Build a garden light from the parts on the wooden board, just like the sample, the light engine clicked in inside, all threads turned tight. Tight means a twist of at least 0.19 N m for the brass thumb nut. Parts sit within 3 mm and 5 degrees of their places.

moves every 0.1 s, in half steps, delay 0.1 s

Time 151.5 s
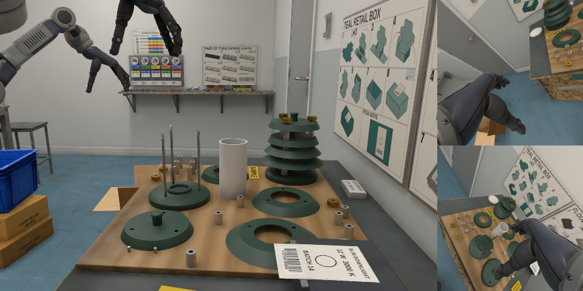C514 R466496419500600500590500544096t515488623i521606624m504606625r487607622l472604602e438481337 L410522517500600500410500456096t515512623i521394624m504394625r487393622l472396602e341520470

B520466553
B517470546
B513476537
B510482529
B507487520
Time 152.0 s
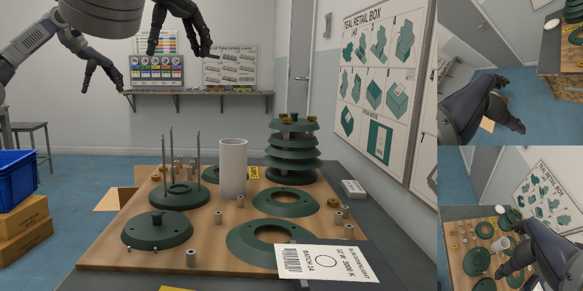C514 R478496431500600500580500560096t515488623i521606624m504606625r487607622l472604602e468481346 L406523517500600500420500440096t515512623i521394624m504394625r487393622l472396602e347520457

B503493510
hold
hold
hold
hold
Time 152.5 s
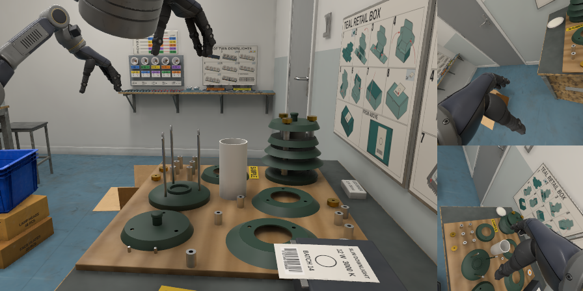C514 R479495433500600500579500562096t515488623i521606624m504606625r487607622l472604602e473481348 L404522517500600500421500438096t515512623i521394624m504394625r487393622l472396602e348520455

hold
hold
hold
hold
L497500499
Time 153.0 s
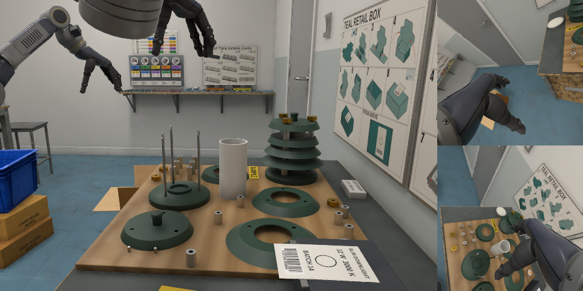C514 R480496433500600500579500562096t515488623i521606624m504606625r487607622l472604602e473481348 L405523517500600500421500438096t515512623i521394624m504394625r487393622l472396602e348520455

R497506499e500508500 L497508499e501508502
R499520498e501522502 L499520498e501522502
R499534498e501536502 L499534498e501536502
R499546498e499544498 L497544499e500542500
R497554499e496550498 L497554499e497544495
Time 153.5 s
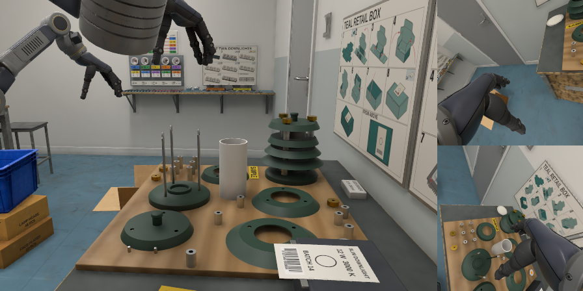C514 R479501433500600500579500562096t515488623i521606624m504606625r487607622l472604602e473485348 L405529517500600500421500438096t515512623i521394624m504394625r487393622l472396602e348524455

R497550499e497548499 L497550499e497542495
R497542499e498542501 L499542498e500540500
R499536498e501538502 L499538498e501540502
R499538498e501540502 L497540499e501540502
R498540501e501540502 L497540499e501540502
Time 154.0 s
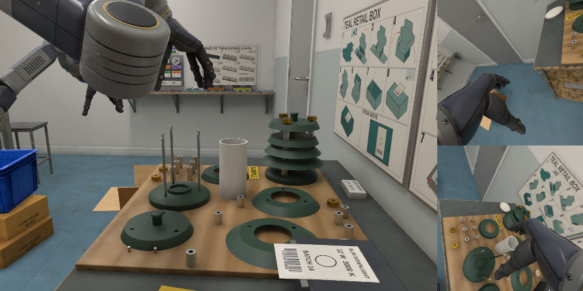C514 R479514433500600500579500562096t515488623i521606624m504606625r487607622l472604602e472498347 L405542517500600500421500438096t515512623i521394624m504394625r487393622l472396602e348536454

R497538499e501538502 L498536501e502540503
R497536499e501538502 L500536500e502540503
R499532498e502536503 L499534498e503540505
R499524498e506530506 L497524499e507538510
R497510499 L497510499
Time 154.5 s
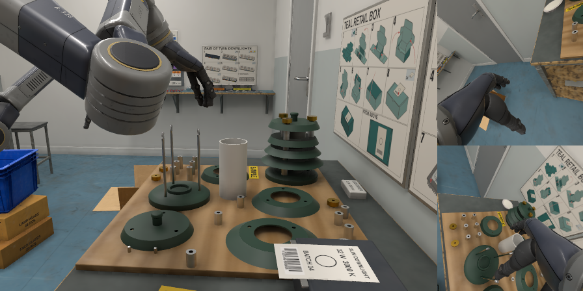C514 R480525433500600500579500562096t515488623i521606624m504606625r487607622l472604602e472509348 L405552517500600500421500438096t515512623i521394624m504394625r487393622l472396602e348547454

hold
hold
hold
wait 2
Ri499500500m500495500r500499500
Ri497500500m500471496r500482501l500495503
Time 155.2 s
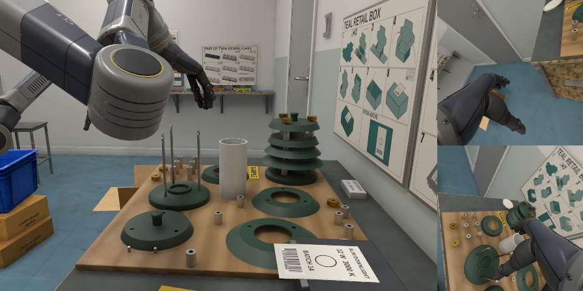C514 R479525433500600500579500562096t515488623i521606624m504606625r487607622l472604602e473511348 L405553517500600500421500438096t515512623i521394624m504394625r487393622l472396602e348550455

Ri495500500m501447477r501452490l503467506
Ri495500500m502448460r502438461l507440489
Rm502469456r502456449l507443460
Rm501489471l502471455
Rr501498481
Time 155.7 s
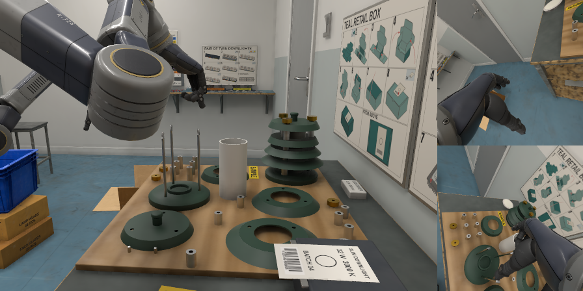C514 R479525433500600500579500562072t515488623i515605624m506546587r489542587l478544591e473511348 L405553517500600500421500438096t515512623i521394624m504394625r487393622l472396602e348550455

Rl500501489
Rr500500495l501500495
hold
Rr500500499
hold
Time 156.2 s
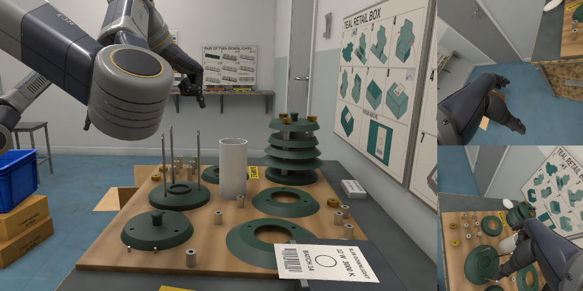C514 R479525433500600500579500562071t515488623i515605624m506543574r490540566l479539559e473511348 L405553517500600500421500438096t515512623i521394624m504394625r487393622l472396602e348550455

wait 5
R515504483504512502500t500505502i500489502
R535512465509526506500t500512502i500483502
R552518449515538509500t500511501i500484501
R563520436520548508500t500512500i500489500e450540449
R569522430522554507500t500510500i500491500e445540453
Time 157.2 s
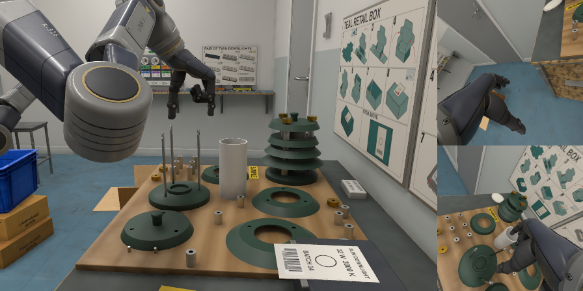C514 R488529425495599509590500543051t515499625i515588626m506543574r490540566l479539559e467516342 L405553517500600500421500438096t515512623i521394624m504394625r487393622l472396602e348550455

R570524428522556505500t500511500i500495500e440540463
R570524428523554502500t500506500i500501500e437542474
R569524430523554502500t500510500i501489499m500500499r500500499l500500499e443540483
R569526430523556499500t500501500i500498500m501500500r500501500l501500500e448536494
R568526429523556495500t500502500i500497500e451536501
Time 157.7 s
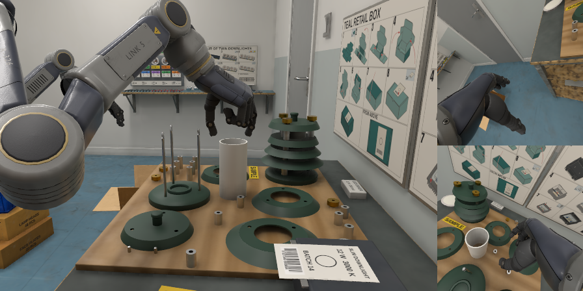C514 R509535406502595532600501491032t515513625i516578625m506543574r490540566l479539559e451527332 L405553517500600500421500438096t515512623i521394624m504394625r487393622l472396602e348550455

R566524430521554491500i500504500l500500501e455534508
R565524431521556488500i500502500e464530514
R566524433521556488500m499500500e472526519
R567524434520554487500r500499500e479522523
R567524434518556483500e488516525
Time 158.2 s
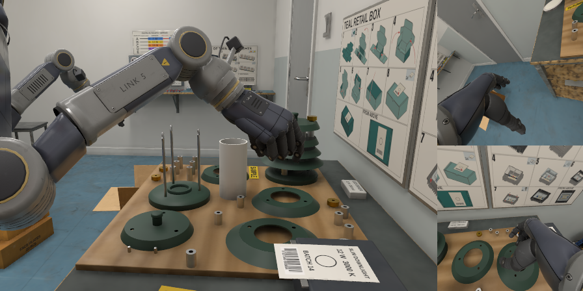C514 R529542387530585543581501442033t515513625i515580625m506543574r490541566l479539560e440536335 L405553517500600500421500438096t515512623i521394624m504394625r487393622l472396602e348550455

R565526435514556481500e498512526
R565530438513554480500e507508524
R562534442513552480500e515506523
R550550453508544483500e514506524
R536564467504532488500e507506522
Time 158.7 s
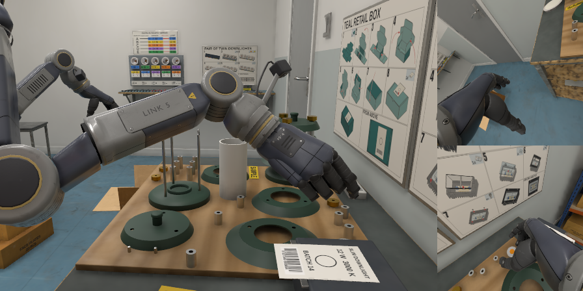C514 R549551370563572530543501410033t515513625i515580625m506543574r490540566l479539560e439539341 L405553517500600500421500438096t515512623i521394624m504394625r487393622l472396602e348550455

R516560485502518492500e500504514
R503544498
R498522501
R498508501
hold
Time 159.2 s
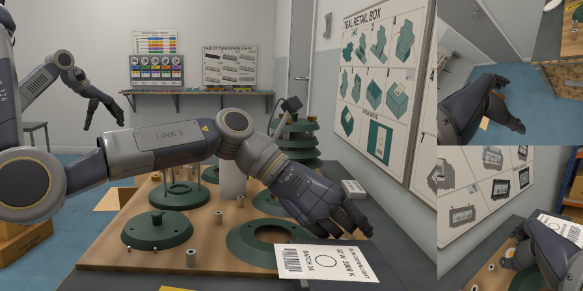C514 R553563366569568524533500406033t515513625i515580625m506543574r490540566l479539560e439540344 L405553517500600500421500438096t515512623i521394624m504394625r487393622l472396602e348550455

hold
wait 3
R496496501
hold
hold
hold
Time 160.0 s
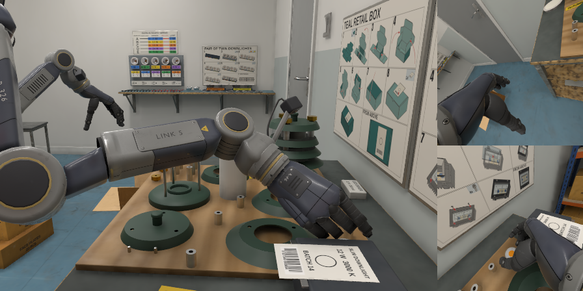C514 R553563366569568524533500406033t515513625i515580625m506543574r490540566l479539560e439540344 L405553517500600500421500438096t515512623i521394624m504394625r487393622l472396602e348550455

R495510496
R493524493
R494534494
R495546496503500501500
R497552492
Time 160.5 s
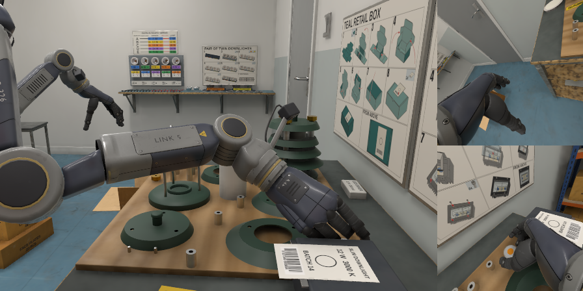C514 R552567367569569523533498406033t515513625i515580625m506543574r490540566l479539560e438541345 L404553518500600500422500438096t515512623i521394624m504394625r487393622l472396602e348550455

R498552487
R499532484
R499530484
Rr500501500
hold
